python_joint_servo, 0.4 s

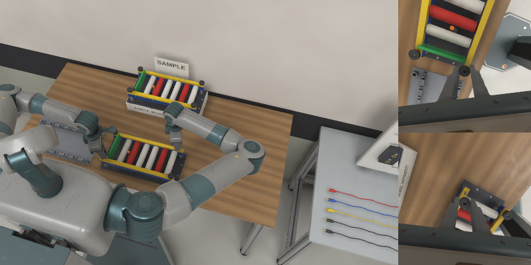R joints 68 38 -87 112 70 -87 -36, 528 -164 925, 0 1 -100, -94 -34 0, 26. L joints 65 38 -92 134 63 -91 34, 393 140 924, 0 0 -100, -88 -47 0, 26. Torso joints 829. Base. Camera -145 -449 2235, 50 14 -86, 28 -96 1
right.servo_j([1.191, 0.669, -1.513, 1.962, 1.226, -1.513, -0.628])
right.gripper.move(0.026)
left.servo_j([1.136, 0.667, -1.608, 2.336, 1.108, -1.586, 0.587])
left.gripper.move(0.026)
torso.move(0.829)
base.move(0.000, 0.000, 0.000)

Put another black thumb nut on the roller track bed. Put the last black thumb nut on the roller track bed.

right.servo_j([1.182, 0.688, -1.516, 1.941, 1.220, -1.494, -0.664])
right.gripper.move(0.017)
left.servo_j([1.119, 0.695, -1.619, 2.351, 1.083, -1.576, 0.579])
left.gripper.move(0.017)
